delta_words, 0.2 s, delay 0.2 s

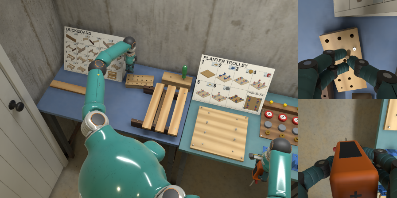R 479 1201 474, -2 100 -1, 20 1 98, 35, tips 0 -23 143, 12 29 147, -12 29 147. L -121 1369 1222, 0 100 0, 34 0 94, 0, tips 0 8 146, 12 -9 147, -12 -4 145. Base. Camera 1483, -1 81 59, 100 1 0

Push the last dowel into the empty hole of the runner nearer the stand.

R right 0 close 15t500536480i500469489m500469489 L right 73 up 11 near 75 tipnear 1 cw 23 tipleft 3t500497499i500506497m500500500 B500500500
